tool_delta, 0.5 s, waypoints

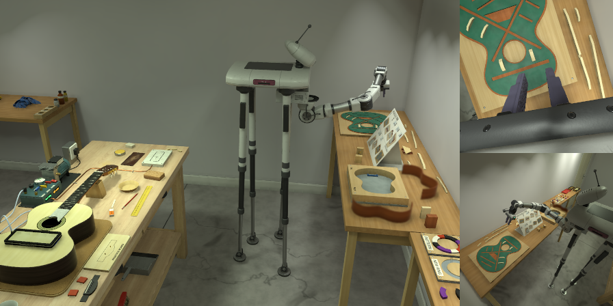R 1072 957 2976, 23 89 39, 95 -12 -28, 29. Base. Camera 1256, 0 43 90, 100 1 0

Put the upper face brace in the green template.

R499501500500500500500 B590418507
